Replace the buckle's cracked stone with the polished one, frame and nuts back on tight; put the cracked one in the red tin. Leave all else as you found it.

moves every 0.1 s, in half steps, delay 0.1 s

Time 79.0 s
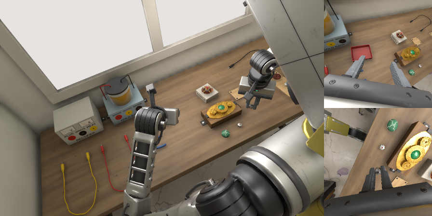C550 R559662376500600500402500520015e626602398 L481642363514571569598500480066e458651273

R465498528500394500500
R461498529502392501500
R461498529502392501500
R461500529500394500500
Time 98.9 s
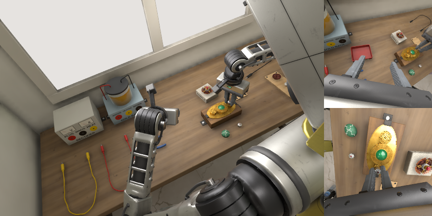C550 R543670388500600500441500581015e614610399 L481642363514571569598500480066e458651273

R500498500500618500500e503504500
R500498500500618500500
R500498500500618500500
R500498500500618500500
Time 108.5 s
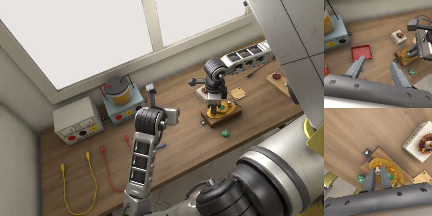C550 R525670380500600500539500592015e595614398 L481642363514571569598500480066e458651273

R500502500500618500500
R500502500500616500500
R500502500500616500500
R500502500500618500500
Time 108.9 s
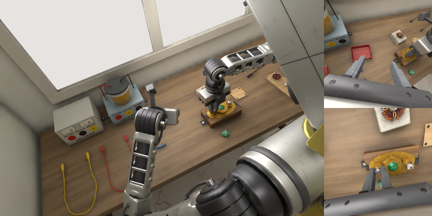C550 R525670380500600500596500527015e595617397 L481642363514571569598500480066e458651273

R500502500500618500500
R500502500500618500500
R500502500500610500510
R500502500500568500500
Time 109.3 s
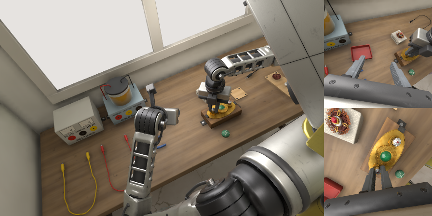C550 R525670380500600500582500442015e595621396 L481642363514571569598500480066e458651273

hold
hold
R500500500500500500500
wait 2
R500498500500450500500
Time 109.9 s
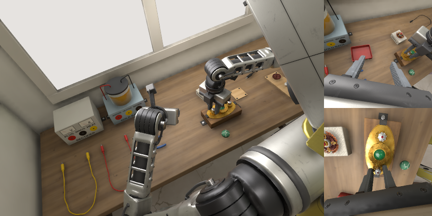C550 R525670380500600500569500427025e595622396 L481642363514571569598500480066e458651273

R500498500500400500500
R500498500500384500500
R500498500500382500500
R500498500500382500500
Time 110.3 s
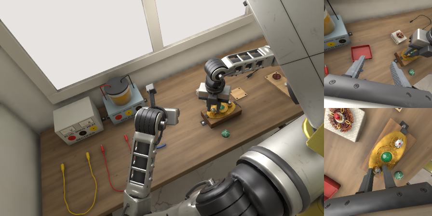C550 R525670380500600500599500489025e595618397 L481642363514571569598500480066e458651273

R500498500500384500500
R500500500500384500500
R499500502500382500500
R500500500500382500500
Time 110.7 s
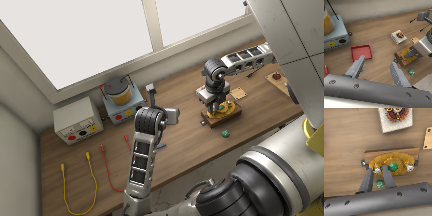C550 R525669380500600500571500571025e595615397 L481642363514571569598500480066e458651273

R500500500499382502500
R502500501500382500500
R500500500500382500500
R498500499500382500500
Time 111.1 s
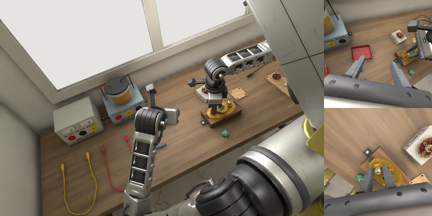C550 R525669380500600500488500599025e595612398 L481642363514571569598500480066e458651273

R500500500500384500500
R500500500500384500500
R500500500500382500500
R500500500500382500500
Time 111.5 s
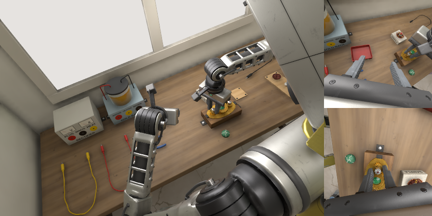C550 R525669380500600500415500553025e595610398 L481642363514571569598500480066e458651273

R500500500500382500500
R500500500500382500500
R500500500500382500500
R502500501500384500500
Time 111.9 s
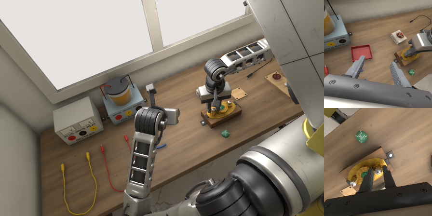C550 R525669380500600500406500467025e595608399 L481642363514571569598500480066e458651273

R500500500500384500500
R500500500500382500500
R500500500500390500475
R500500500501432498500
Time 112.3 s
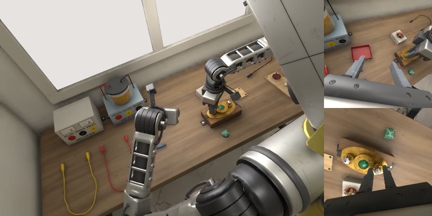C550 R525669380500600500466500406025e595607399 L481642363514571569598500480066e458651273

hold
R500500500500496500500
hold
hold
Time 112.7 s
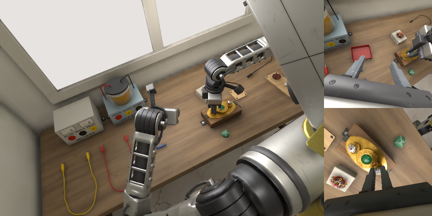C550 R525669380500600500486500401015e595606399 L481642363514571569598500480066e458651273

R500498500500550500500
R500496500500600500500e500500500
R500496500500616500500
R500494500500618500500
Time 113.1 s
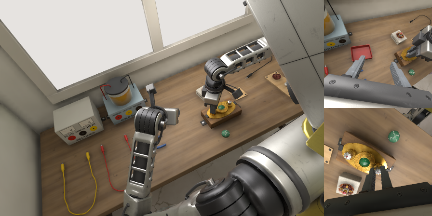C550 R525669380500600500442500419015e595607399 L481642363514571569598500480066e458651273

R500494500500618500500
R500492500500618500500
R500492500500618500500
R500492500500618500500
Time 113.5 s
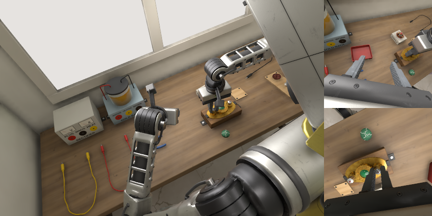C550 R525669380500600500400500495015e595609398 L481642364514571569598500480066e458651273

R500492500500618500500
R500492500500618500500e500500500
R500492500500616500500e500500500
R500492500500616500500e500502500
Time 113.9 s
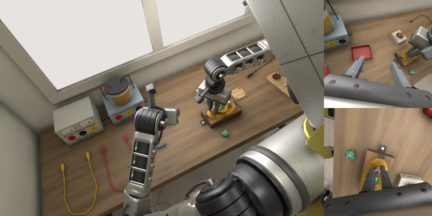C550 R525669380500600500434500575015e595611398 L481642364514571569598500480066e458651273

R500492500500618500500
R500492500500618500500
R500492500500618500500
R500492500500618500500
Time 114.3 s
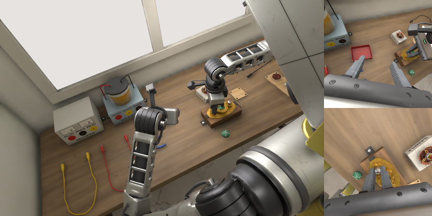C550 R525669380500600500517500598015e595613398 L481642364514571569598500480066e458651274

R500492500500618500500
R500492500500618500500
R500492500500618500500
R500492500500616500500
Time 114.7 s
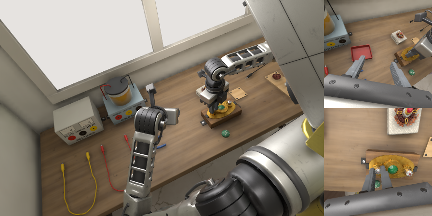C550 R525669380500600500588500548015e595616397 L481642364514571569598500480066e458651274

R500492500500616500500
R500492500500618500500
R500492500500618500500
R500492500500610500500
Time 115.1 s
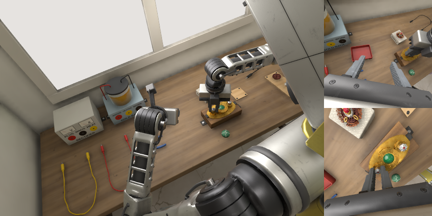C550 R525670380500600500592500461015e596619396 L481642364514571569598500480066e458651274

R500492500500568500500
hold
R500492500500504500500
hold
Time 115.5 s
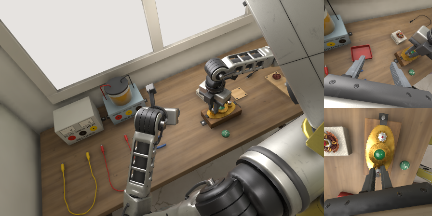C550 R525670380500600500569500427015e595621396 L481642364514571569598500480066e458651274

hold
R500492500500500500510
hold
hold
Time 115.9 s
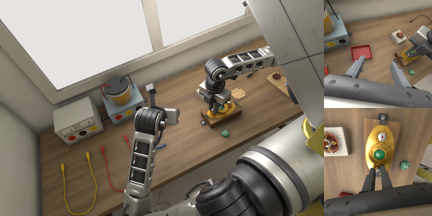C550 R525669380499600500568501427025e595620396 L481642363514571569598500480066e458651274

hold
R501504498498490499500
R501504498498450499500
R500504500500406500500
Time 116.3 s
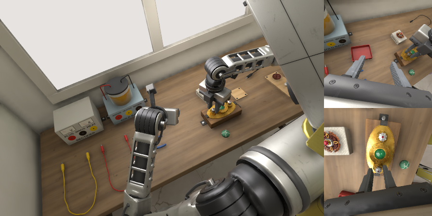C550 R525668380500600500574500433025e595619396 L481642363514571569598500480066e458651273

R500502500500386500500
R502502501500382500500
R500504500500382500500
R500504500500384500500
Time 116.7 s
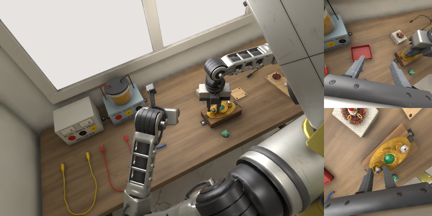C550 R525669380500600500599500512025e595617397 L481642363514571569598500480066e458651273

R500500500500384500500
R500500500500382500500
R500500500500382500500
R500500500500382500500
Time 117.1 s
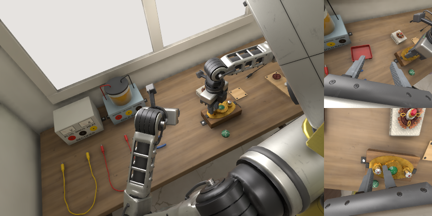C550 R525670380500600500562500578025e595615398 L481642363514571569598500480066e458651273

R500500500499382502500
R500498500499382502500
R500500500500384500500e500482503
R500500500500384500500
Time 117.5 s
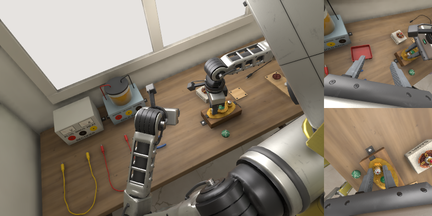C550 R525669380500600500477500597025e595612398 L481642363514571569598500480066e458651274

R500500500500382500500
R500500500500382500500
R500500500500382500500
R500500500500382500500
